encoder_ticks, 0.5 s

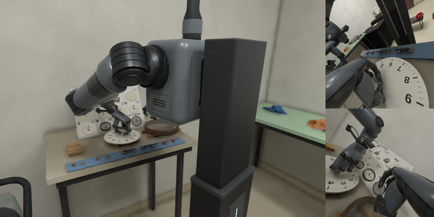R joints 24 81 -72 126 -34 -39 108, 489 -178 108, 41 12 -91, 87 25 42, 8, tips 17 29 108, 25 63 108, 6 44 75, -13 40 66. L joints 55 22 -58 71 95 -87 -92, 507 -6 38, 0 0 -100, 79 61 0, 6, tips 17 -30 107, 25 -59 109, 6 -45 64, -14 -43 57. Torso joints 747. Base. Camera -386 534 483, 70 -66 -27, -68 -73 1
2319,2975,1234,3481,1666,1609,3275,8,17,29,108,25,63,108,6,44,75,-13,40,66,2679,2303,1383,2855,3133,1053,1003,6,17,-30,107,25,-59,109,6,-45,64,-14,-43,57,747,0,0,2048

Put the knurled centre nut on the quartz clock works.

2321,2974,1234,3482,1669,1608,3273,8,17,29,107,26,63,109,6,44,75,-13,40,67,2854,2144,1144,2687,3126,840,385,0,18,-38,104,24,-51,106,6,-45,64,-13,-42,57,747,0,0,2048
